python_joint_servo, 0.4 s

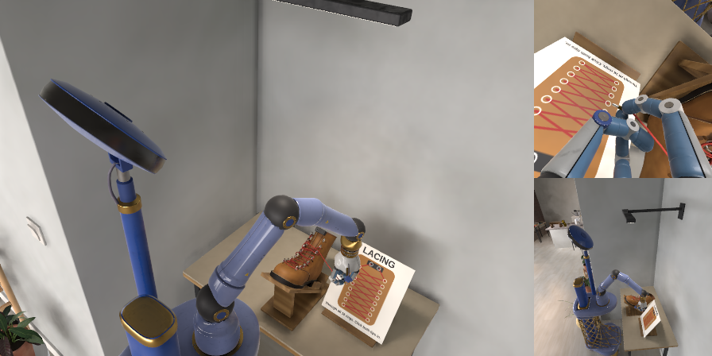R joints 27 31 3 98 -2 52 -113, 493 -199 988, -1 1 -100, 0 100 1, 14, tips 0 28 99, 8 3 133, -8 3 133. Torso joints 582. Base. Camera -517 -618 2174, 65 50 -57, 62 -79 2
arm.servo_j([0.476, 0.539, 0.058, 1.706, -0.035, 0.910, -1.975])
arm.gripper.move(0.014)
arm.move_thumb(0.000, 0.028, 0.099)
arm.move_index(0.008, 0.003, 0.133)
arm.move_middle(-0.008, 0.003, 0.133)
torso.move(0.582)
base.move(0.000, 0.000, 0.000)

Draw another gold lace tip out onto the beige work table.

arm.servo_j([0.634, 0.587, 0.043, 1.670, -0.036, 0.895, -2.145])
arm.gripper.move(0.000)
arm.move_thumb(0.000, 0.027, 0.098)
arm.move_index(0.004, 0.002, 0.131)
arm.move_middle(-0.003, 0.001, 0.130)
